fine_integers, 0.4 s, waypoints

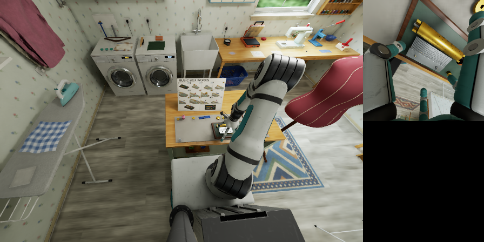R 421 -217 94, -8 -3 -100, -37 -93 6, 124, tips 0 -70 146, 112 -36 129, 42 57 146, -41 57 147, -113 -37 129. Base. Camera 3 194 941, 53 -5 -84, -9 -100 1
42119,-21653,9401,30378,-5908,-1145,12431,0,-7019,14647,11228,-3640,12925,4152,5721,14643,-4060,5650,14699,-11300,-3680,12890,0,0,0

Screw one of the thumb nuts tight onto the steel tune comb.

42132,-21646,9384,30379,-5907,-1143,15810,0,-8971,14647,8641,-2846,14603,5224,7275,14633,-5279,7231,14632,-8567,-2779,14611,2,19,2
